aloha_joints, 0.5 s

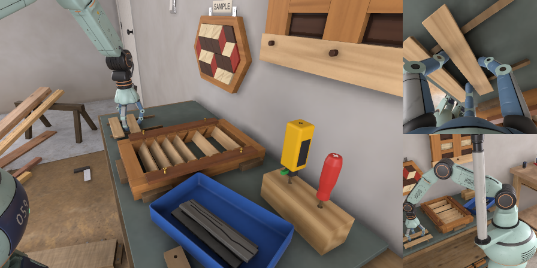R joints -47 57 81 -10 37 116, 391 438 802, 4 0 -100, 48 -88 2, 69, tips 0 -51 147, 22 13 151, -45 24 146. Torso joints 303. Base. Camera 268 -468 1207, 39 79 -47, 90 -44 0
[-0.825, 0.995, 1.406, -0.170, 0.652, 2.023, 0.49, 0.000, -0.051, 0.147, 0.022, 0.013, 0.151, -0.045, 0.024, 0.146, 0.303, 0.000, 0.000, 0.000]

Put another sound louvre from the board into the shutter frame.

[-0.804, 0.826, 1.497, -0.136, 0.698, 1.969, 0.38, 0.000, -0.049, 0.147, 0.015, 0.008, 0.149, -0.043, 0.025, 0.146, 0.303, 0.000, 0.000, 0.000]
